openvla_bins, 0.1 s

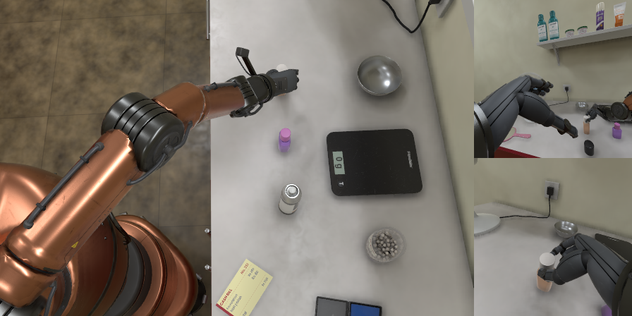R 114 -215 1037, 4 -38 92, 100 -4 -6, 18, tips 13 17 104, 12 57 105, 6 38 53, -8 35 48. L -233 -369 819, 73 59 34, -68 69 25, 81, tips 13 10 103, 18 -89 104, 3 -89 105, -11 -90 102. Camera 1016, -5 -33 -94

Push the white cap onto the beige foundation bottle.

128 128 128 128 128 128 83 128 128 128 128 130 128 128 128 130 128 128 130 128 128 128 128 128 128 255 128 128 128 128 128 128 128 128 128 128 128 128
